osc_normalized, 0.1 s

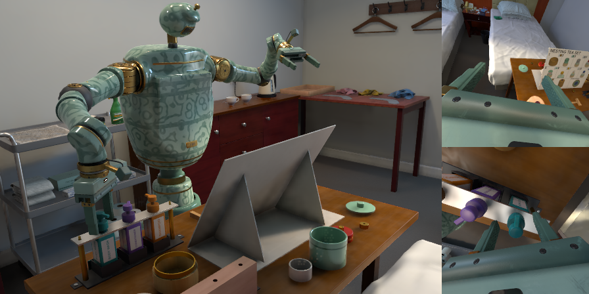R 508 -601 133, -1 1 -100, 54 -84 -1, 65. L 458 350 430, 88 -26 -40, -28 -96 0, 110. Base. Camera 1298 -985 534, -68 68 -27, 72 70 -4

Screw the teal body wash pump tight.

[0.000, 0.000, 0.000, 0.006, -0.003, 0.091, -0.18, 0.000, 0.000, 0.000, 0.000, 0.000, 0.000, -1.00, 0.000, 0.000, 0.000]
